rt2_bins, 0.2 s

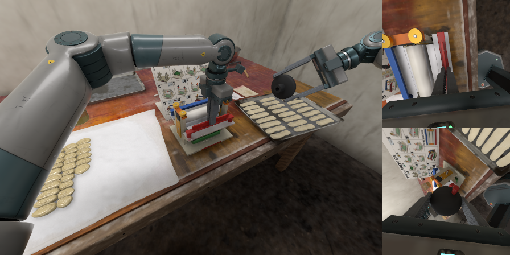R 652 -338 249, 6 84 -54, -67 -37 -65, 89. L 600 -82 133, 0 0 -100, -88 -47 0, 5. Base. Head 0 42. Camera 140 -3 515, 74 0 -67, 0 -100 0

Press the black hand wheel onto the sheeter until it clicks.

0 135 133 128 128 128 128 98 127 128 128 128 128 128 217 128 128 128 128 128
